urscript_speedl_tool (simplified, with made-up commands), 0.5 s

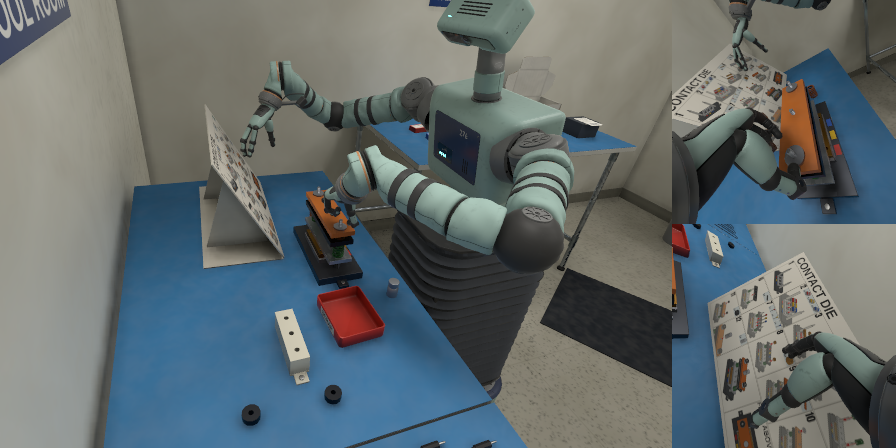R -176 430 1048, -1 100 0, -58 -1 -81, 81, tips 12 -11 103, 20 87 105, 6 90 105. L 45 469 761, 14 98 13, 71 -1 -71, 26, tips 13 -12 91, 13 -66 92, 5 -37 62. Base. Camera 619, 4 53 85, 100 -7 0

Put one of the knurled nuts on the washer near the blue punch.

right: speedl(in_tool([0.000, 0.000, 0.000, 0.00, 0.00, 0.00]), a=5)
right: rq_move(0)
right: set_thumb([0.000, 0.000, 0.000])
right: set_index([0.000, 0.000, 0.000])
right: set_middle([0.000, 0.000, 0.000])
left: speedl(in_tool([0.008, -0.001, -0.042, 0.00, 0.00, 0.00]), a=5)
left: rq_move(171)
left: set_thumb([0.000, 0.000, 0.000])
left: set_index([0.000, 0.000, 0.000])
left: set_middle([0.000, 0.000, 0.000])
set_base([0.000, 0.000, 0.000])
